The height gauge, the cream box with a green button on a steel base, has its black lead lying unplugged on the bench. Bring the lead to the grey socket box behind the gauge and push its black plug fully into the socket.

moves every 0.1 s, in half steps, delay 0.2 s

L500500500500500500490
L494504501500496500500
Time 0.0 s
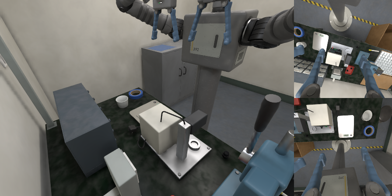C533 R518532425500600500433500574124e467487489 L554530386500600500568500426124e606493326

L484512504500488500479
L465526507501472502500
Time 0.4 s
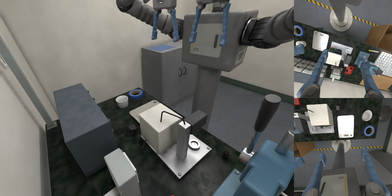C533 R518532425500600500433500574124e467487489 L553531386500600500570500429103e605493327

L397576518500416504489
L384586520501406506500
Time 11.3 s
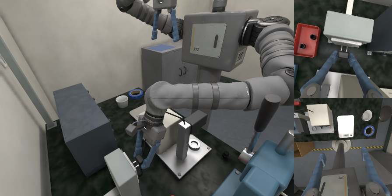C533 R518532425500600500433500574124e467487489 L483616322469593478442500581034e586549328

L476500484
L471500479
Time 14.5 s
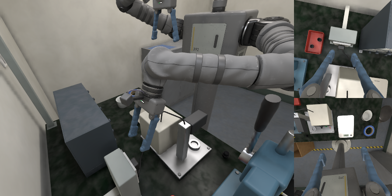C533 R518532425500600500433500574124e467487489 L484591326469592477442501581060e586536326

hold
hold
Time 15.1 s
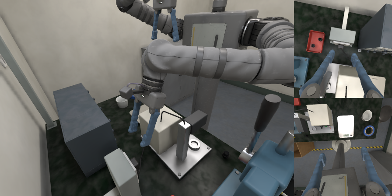C533 R518532425500600500433500574124e467487489 L484588327470593477442501581060e586534326

hold
hold
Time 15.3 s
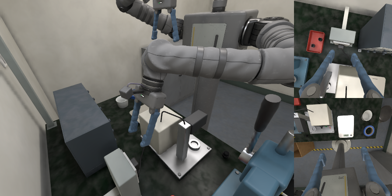C533 R518532425500600500433500574124e467487489 L484588327470593477442501581060e586534326

hold
hold
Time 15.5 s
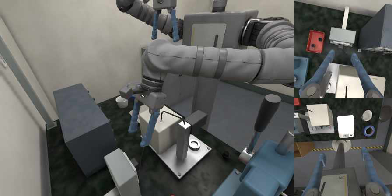C533 R518532425500600500433500574124e467487489 L484588327470593477442501581060e586534326

done
